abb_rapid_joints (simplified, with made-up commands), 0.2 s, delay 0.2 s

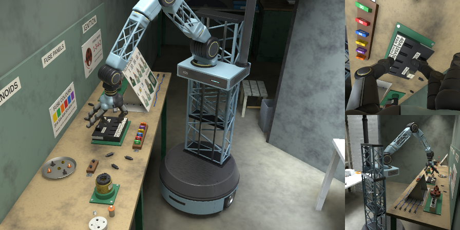R joints 9 41 -1 99 -11 45 37, 711 -151 112, -10 -12 -99, 78 -62 0, 42, tips 0 -34 176, 30 124 157, 0 31 178, -30 124 157. Torso joints 575. Camera 1707 895 1003, -71 -48 -52, -57 82 2
MoveAbsJ [9.2,41.2,-0.8,99.0,-10.6,44.9,36.6], v10, fine, tool0;
g_MoveTo 41.8;
Set_thumb [0.0,-33.8,176.2];
Set_index [30.3,124.5,157.2];
Set_middle [0.0,31.3,177.6];
Set_ring [-30.3,124.1,157.2];
Set_torso [574.7];

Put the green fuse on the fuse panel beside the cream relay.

MoveAbsJ [14.2,38.9,8.2,104.4,-19.2,38.1,8.8], v200, fine, tool0;
Set_thumb [0.0,-33.9,176.1];
Set_index [30.3,124.7,157.5];
Set_middle [0.0,31.4,177.6];
Set_ring [-30.3,124.4,157.0];
